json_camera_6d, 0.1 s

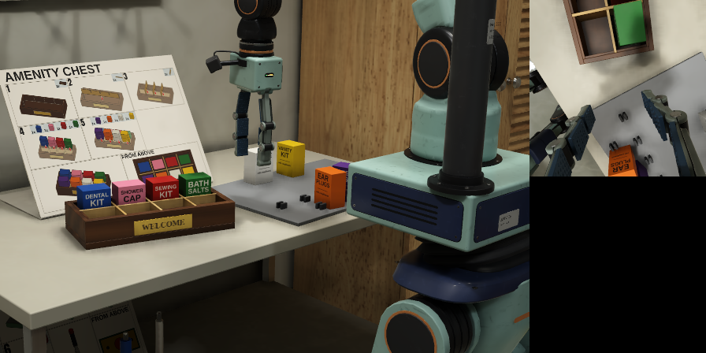R -23 -50 1681, -4 96 28, -53 -25 81, 70. Base. Camera 1389, 2 -96 -26
{"arm": {"position": [-0.023, -0.050, 1.681], "rotation": [-0.845, 0.115, -0.522, -0.533, -0.253, 0.807], "gripper": 0.070}, "base": [0.000, 0.000, 0.000]}

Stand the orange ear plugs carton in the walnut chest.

{"arm": {"position": [0.028, -0.053, 1.700], "rotation": [-0.836, 0.126, -0.534, -0.548, -0.241, 0.801], "gripper": 0.070}, "base": [0.000, 0.000, 0.000]}
